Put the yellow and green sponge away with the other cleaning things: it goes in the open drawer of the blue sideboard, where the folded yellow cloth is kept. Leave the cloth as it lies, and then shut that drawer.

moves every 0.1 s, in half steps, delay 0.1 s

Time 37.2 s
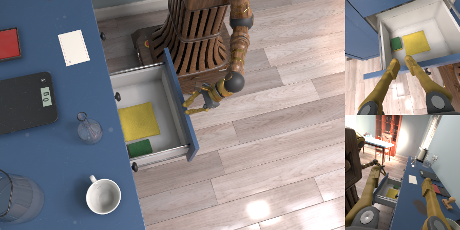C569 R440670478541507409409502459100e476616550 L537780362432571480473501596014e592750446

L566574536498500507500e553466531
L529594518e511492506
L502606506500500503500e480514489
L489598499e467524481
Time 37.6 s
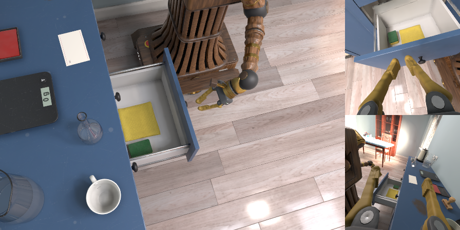C569 R440669478541507409409502459100e476616550 L549788368429568480473500596014e602743453

L483582496e465524478
L487556498500500500500e473520481
L493532498e481512487
hold
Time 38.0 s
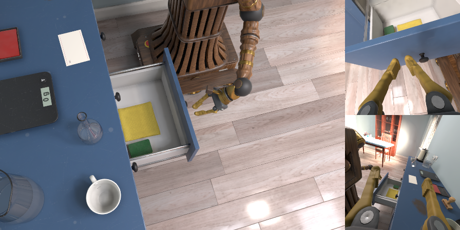C569 R440669478541507409409502459100e476616550 L547802368428567480473500596014e599746451

hold
hold
hold
hold
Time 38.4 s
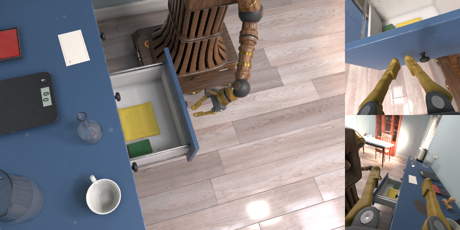C569 R440669478541507409409502459100e476616550 L546804368429567480473500596014e598746451

hold
L503502500
hold
hold
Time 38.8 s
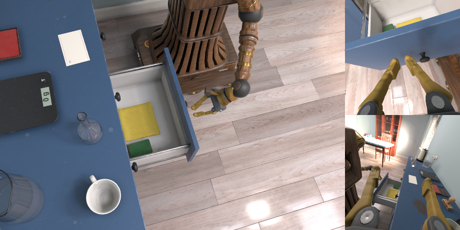C569 R440670478541507409409502459100e476616550 L546804368429567480473500596014e598746451

hold
L486500496
L471500491
L457500487
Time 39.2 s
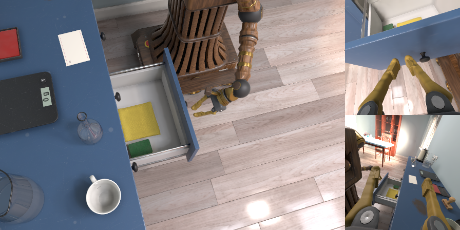C569 R440670478541507409409502459100e476616550 L546804368429567480473500596014e598746451

L449500484498500501500
L438500480e464522473
L425498478498500504500e457524469
L404498472498500507500e447528461
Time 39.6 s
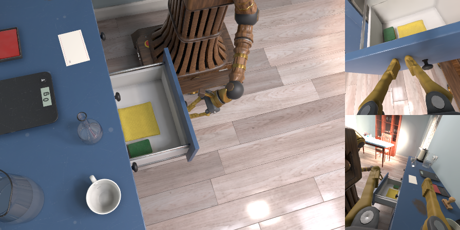C569 R440669478541507409409502459100e476616550 L539804366429567479473500596014e594748449

L389498467498500507500e435530456
L381496464498500507500e425530451
L375496463497500508500e418528449
L374496462497500508500e414526447
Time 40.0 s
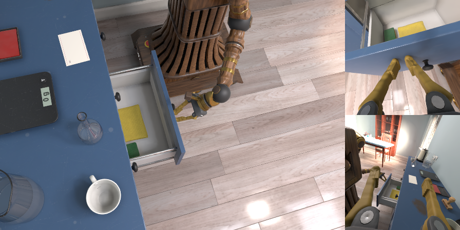C569 R440669478541507409409502459100e476616550 L524804361427565479473500596014e587752444

L374496462497500508500e409522447
L374496462497500508500e388520451
L375496463497500508500e384514452
L378496463497500508500e380508454
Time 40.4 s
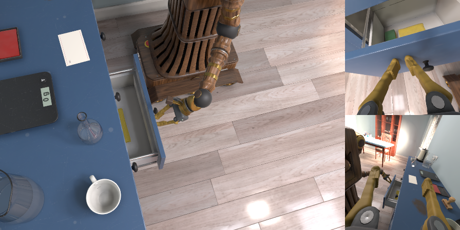C569 R440669478540507409409502460100e476616550 L506804356424562478473500596014e575755438

L383494464498500507500e378500455
L396494469498500507500e391496457
L411494474
L425496478
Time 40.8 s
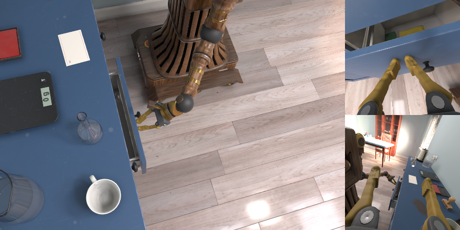C569 R440669478540507409409502460100e476616550 L488804351422559478473500596014e559756433

L439496482e433488466
L451498487e438488472
L464498489e445488479
L473498494e457490482
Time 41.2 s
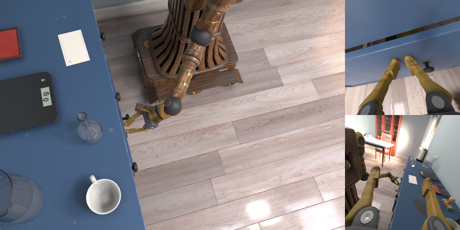C569 R440669478541507409409502459100e476616550 L477804348421557477473500596014e550755429

L480498496e467492484
hold
hold
hold
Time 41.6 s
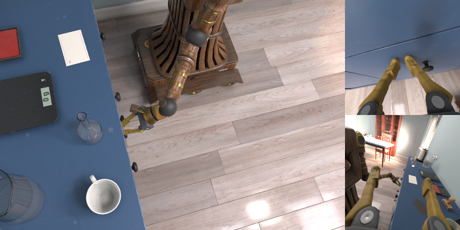C569 R440670478541507409409502459100e476616550 L473804347421557477473500596014e546754428

hold
L517494504
L535488509500500500511
L561478518
L582468527500500500540
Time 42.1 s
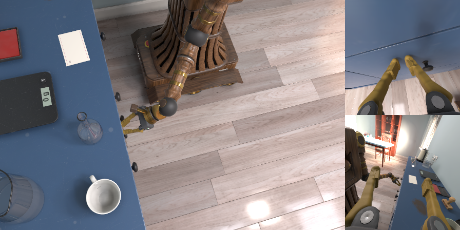C569 R440670478541507409409502459100e476616550 L474803347421557477473501596017e546754429

L596456531500500500536
L603448532501500502540e554506541
L600442529501500502535
L592444529501502502526
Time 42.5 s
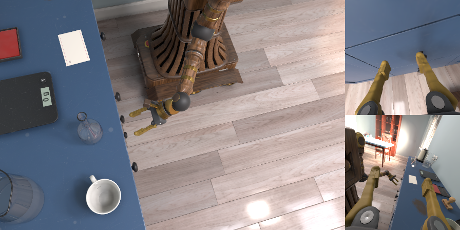C569 R440670478541507409409502459100e476616550 L487797351422558477472501596074e553755436

L574452523
L555464518
L533478511
hold
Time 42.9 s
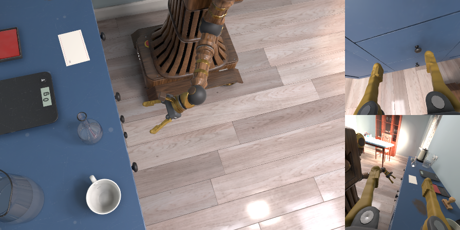C569 R440669478541507409409502459100e476616550 L500790354421558478473500596100e561756441

hold
L504498502
hold
hold
